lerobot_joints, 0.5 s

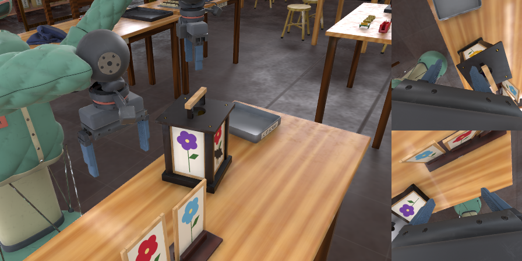R joints 112 23 -90 94 -69 97 -108, 739 47 259, 0 0 -100, 0 -100 0, 110. L joints 4 131 10 119 132 -81 95, 546 441 304, -1 0 -100, 92 -38 -1, 67. Torso joints 455. Camera 1254 -232 657, -62 59 -52, 70 71 -2
{"right_j1.pos": 112.2, "right_j2.pos": 22.6, "right_j3.pos": -90.1, "right_j4.pos": 93.5, "right_j5.pos": -69.2, "right_j6.pos": 96.8, "right_j7.pos": -107.8, "right_grip.pos": 100, "left_j1.pos": 3.6, "left_j2.pos": 131.4, "left_j3.pos": 9.8, "left_j4.pos": 118.7, "left_j5.pos": 132.4, "left_j6.pos": -81.4, "left_j7.pos": 95.2, "left_grip.pos": 61, "t1.pos": 455.2}

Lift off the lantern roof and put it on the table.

{"right_j1.pos": 112.2, "right_j2.pos": 22.6, "right_j3.pos": -90.1, "right_j4.pos": 93.6, "right_j5.pos": -69.2, "right_j6.pos": 96.8, "right_j7.pos": -107.8, "right_grip.pos": 100, "left_j1.pos": -4.8, "left_j2.pos": 132.8, "left_j3.pos": 18.3, "left_j4.pos": 115.2, "left_j5.pos": 133.2, "left_j6.pos": -81.0, "left_j7.pos": 120.8, "left_grip.pos": 53, "t1.pos": 455.2}
